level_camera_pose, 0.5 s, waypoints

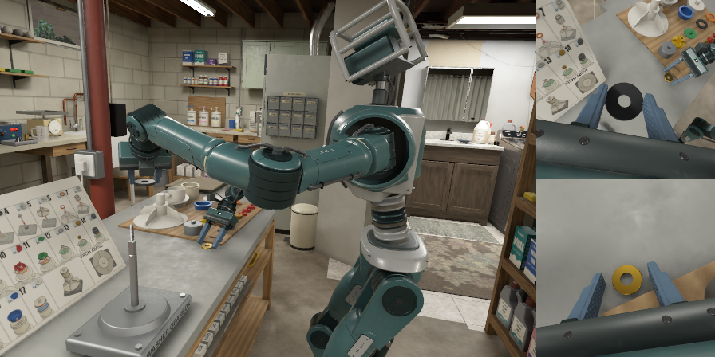R -184 491 1104, -37 70 -60, -85 0 53, 57. L -294 205 826, -27 71 65, 92 0 38, 47. Base. Camera 507, 1 22 97, 100 -5 0
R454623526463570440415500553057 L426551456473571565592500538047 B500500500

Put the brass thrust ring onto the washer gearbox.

R454623526462571440415499553016 L426551456473571565592500538038
